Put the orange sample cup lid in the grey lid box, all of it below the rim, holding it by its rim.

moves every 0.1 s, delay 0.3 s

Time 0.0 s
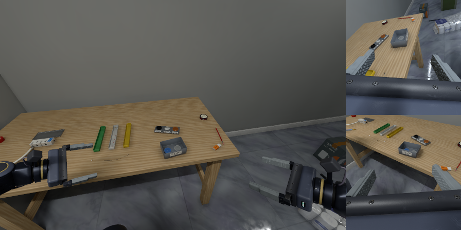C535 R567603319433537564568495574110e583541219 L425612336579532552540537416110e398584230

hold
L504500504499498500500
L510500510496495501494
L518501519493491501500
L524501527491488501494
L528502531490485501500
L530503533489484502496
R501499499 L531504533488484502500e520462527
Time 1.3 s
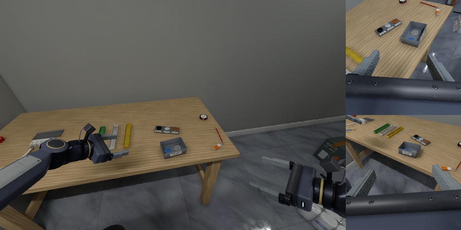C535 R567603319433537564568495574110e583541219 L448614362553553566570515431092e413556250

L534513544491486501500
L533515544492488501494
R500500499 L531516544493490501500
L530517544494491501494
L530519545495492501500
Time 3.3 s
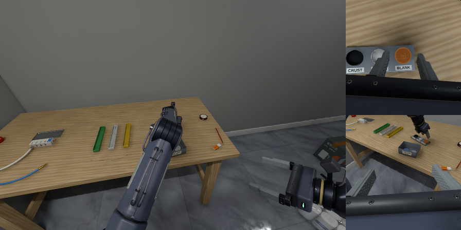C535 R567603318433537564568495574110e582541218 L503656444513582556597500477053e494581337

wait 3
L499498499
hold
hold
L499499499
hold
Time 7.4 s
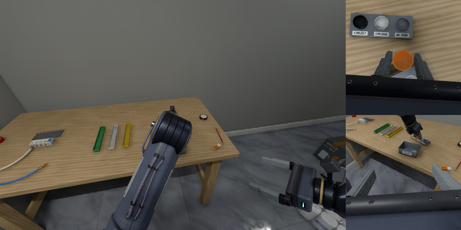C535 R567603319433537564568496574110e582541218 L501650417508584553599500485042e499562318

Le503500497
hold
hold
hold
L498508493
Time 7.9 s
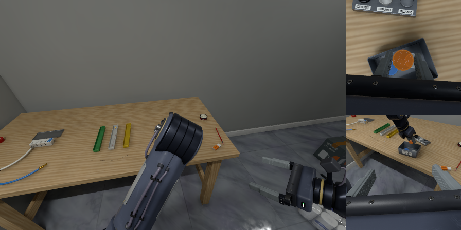C535 R567603319433537564568496574110e582541218 L499652405505586551599500490042e502558310

L498518488
L498529490
L499534496
L499530499
L499519499
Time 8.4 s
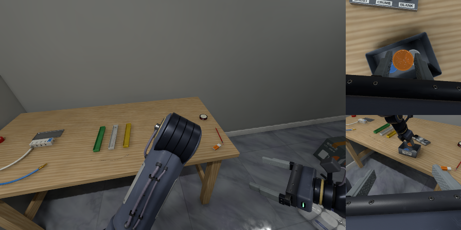C535 R567603319433537564568495574110e582541218 L499659402505586551599500490042e501558312

L499509498
hold
hold
hold
L499499500500500500510
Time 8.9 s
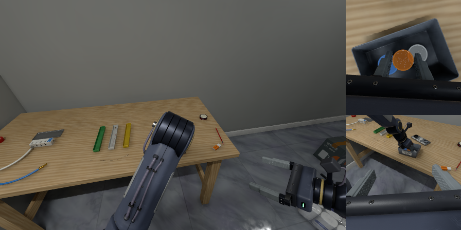C535 R567603319433537564568495574110e582541218 L499668401505586551599500490042e499561317

L500499500500500500507
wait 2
L499493499
L499482499
L500467498
L500453497
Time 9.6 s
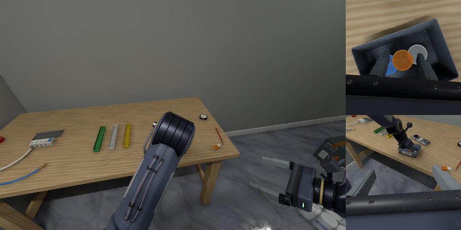C535 R567603319433537564568495574110e582541218 L499668402505586551599500490052e500561317

L499447491500500500511
L497449481
L496459477500500500521e505485463
L497471479e505491470
L498484486e503495482
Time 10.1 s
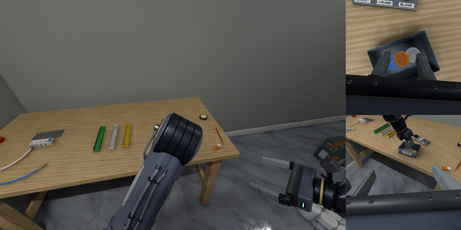C535 R567603319433537564568496574110e582541218 L499650400505586551599500490049e502555306

L498493493e500498492
Le501500499
hold
hold
hold
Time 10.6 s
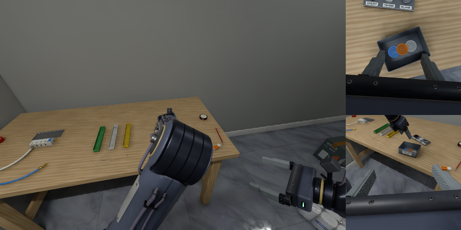C535 R567603319433537564568495574110e582541218 L497637392505586551599500489070e502550293

hold
hold
hold
hold
hold
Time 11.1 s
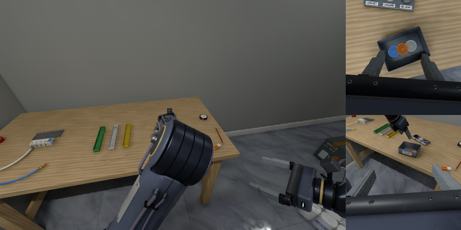C535 R567603319433537564568495574110e582541218 L497637392505586551599500490070e503550293

hold
hold
hold
hold
hold
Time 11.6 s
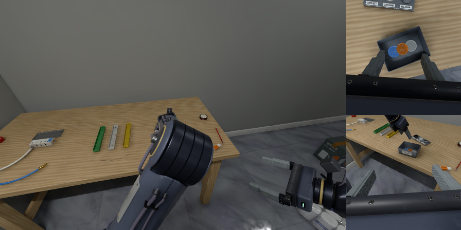C535 R567603319433537564568495574110e582541218 L497637392505586551599500489070e503550293

done
